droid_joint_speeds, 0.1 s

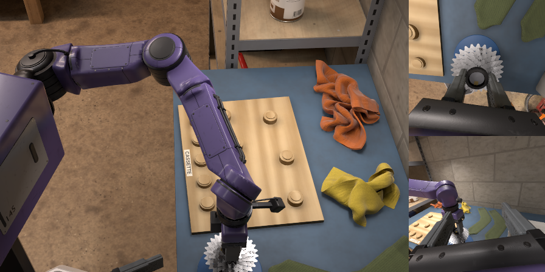R joints 132 88 56 136 -109 -11 -155, 504 -168 356, 73 68 -7, 69 -72 9, 94. L joints 105 18 71 76 79 96 43, 560 54 140, -1 0 -100, 30 -95 0, 42. Torso joints 768. Base. Camera 673 -536 1210, -18 62 -76, 96 28 0

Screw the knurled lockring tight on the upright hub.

[0.00, 0.00, 0.00, 0.00, 0.00, 0.00, 0.00, 0.00, 0.05, -0.02, -0.08, 0.00, 0.08, -0.05, -2.03, 0.66, 0.000, 0.000, 0.000, 0.00]
